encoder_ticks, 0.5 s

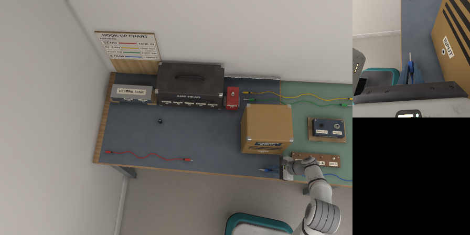R joints 9 19 126 49 58 40, 450 86 41, -6 66 -75, 100 10 0, 14. Torso joints 340. Base. Camera 105 351 1609, 32 16 -93, 21 -97 -10
2145,2269,3483,2605,2710,2507,14,340,0,0,2048

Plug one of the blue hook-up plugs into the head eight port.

1918,2149,3583,2822,2539,2663,0,340,0,0,2048
